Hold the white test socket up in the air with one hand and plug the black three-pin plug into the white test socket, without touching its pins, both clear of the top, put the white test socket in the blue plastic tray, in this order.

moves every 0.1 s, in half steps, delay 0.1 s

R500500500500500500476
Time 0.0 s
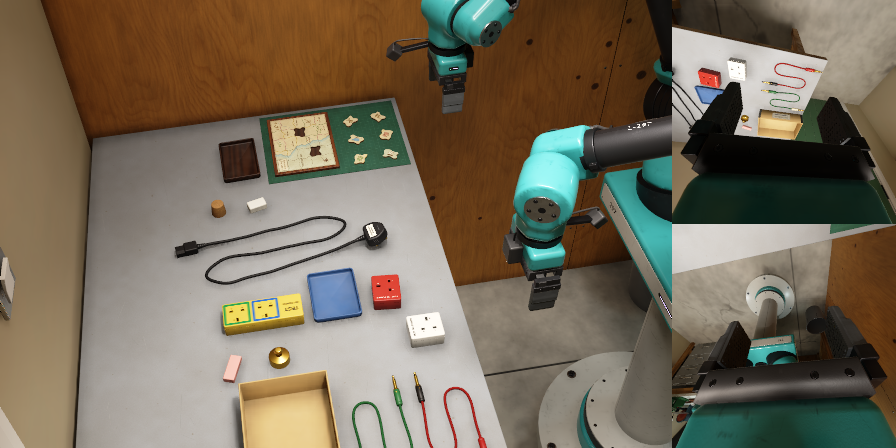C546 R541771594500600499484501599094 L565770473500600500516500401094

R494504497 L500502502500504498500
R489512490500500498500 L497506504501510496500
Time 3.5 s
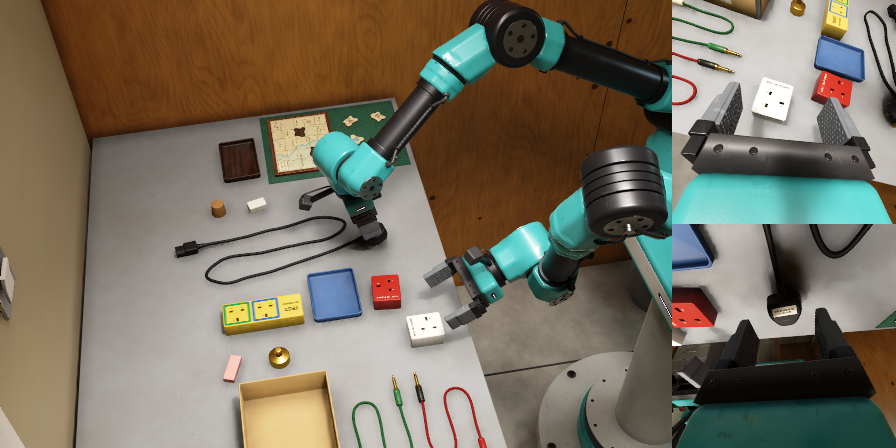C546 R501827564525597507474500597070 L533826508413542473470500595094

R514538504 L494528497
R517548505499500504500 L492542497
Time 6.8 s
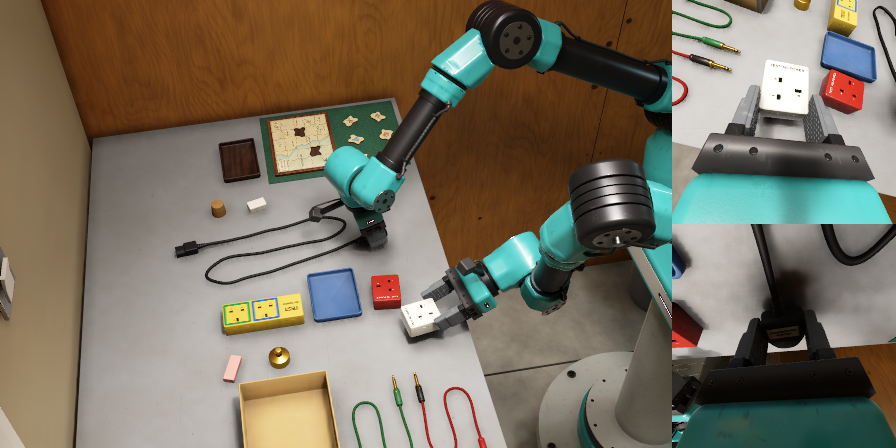C546 R505838565523597506474500597046 L530829506414542472469500595054

L491454464520454503500
L491472454530436505500
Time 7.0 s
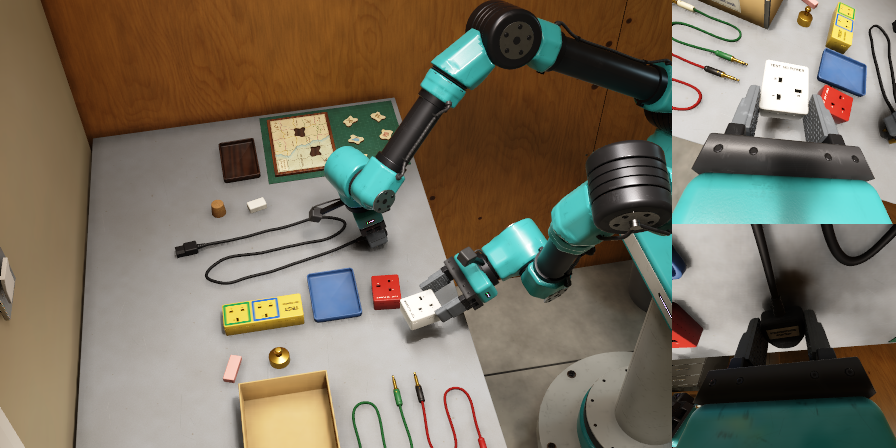C546 R505838565523597507474500597046 L530822504416543467461496592054

L493484456538428504500
L497488465546426505500
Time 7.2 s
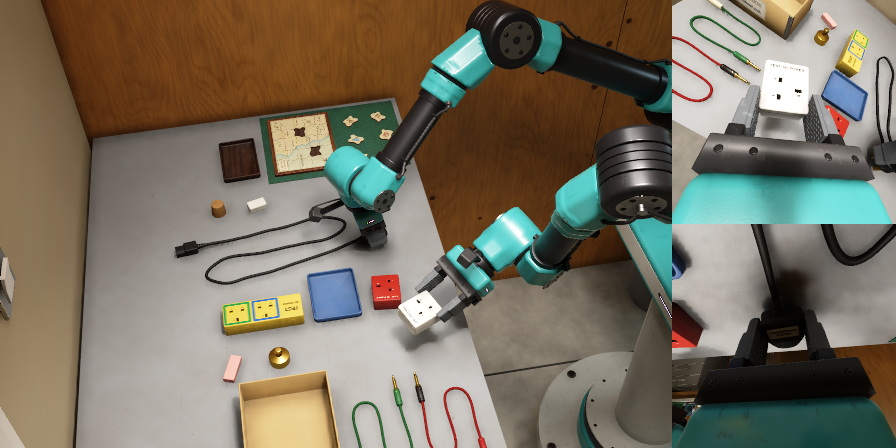C546 R505838565523597506474500597046 L528819499425546453441486580054

L499488478552424506500
L498490490558424507500
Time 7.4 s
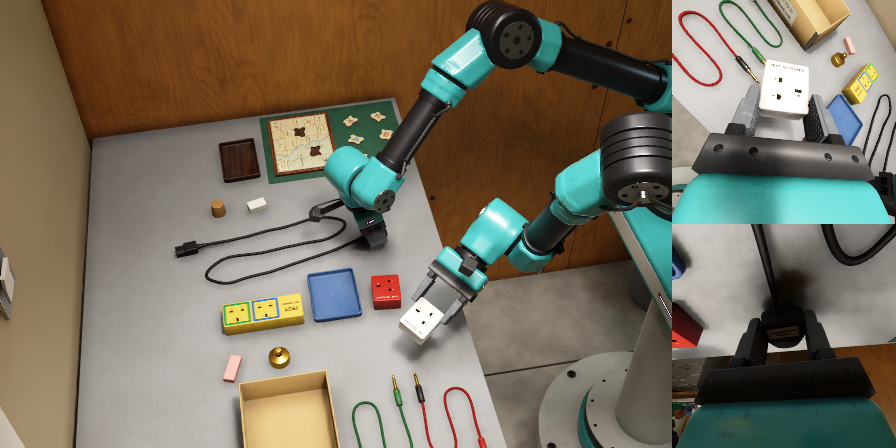C546 R505838565523597507474500597046 L528817495439554443423473558054

L495492505561426510500
L490494515563426514500
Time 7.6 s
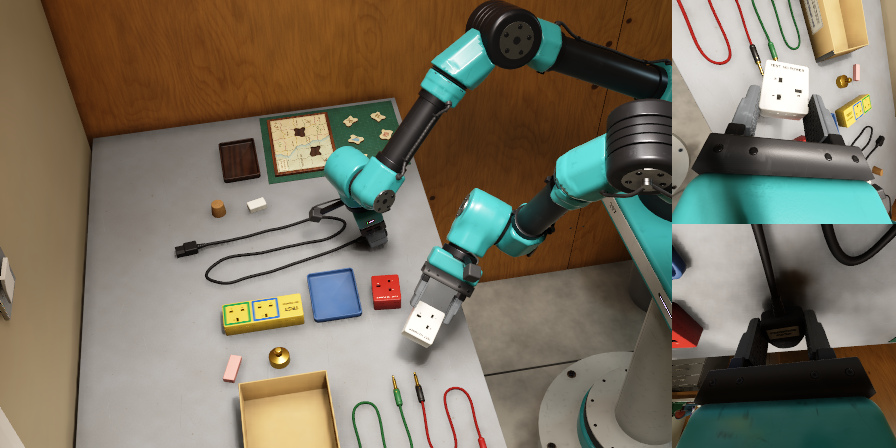C546 R505838565523597507474500597046 L528816494454566440411462526054

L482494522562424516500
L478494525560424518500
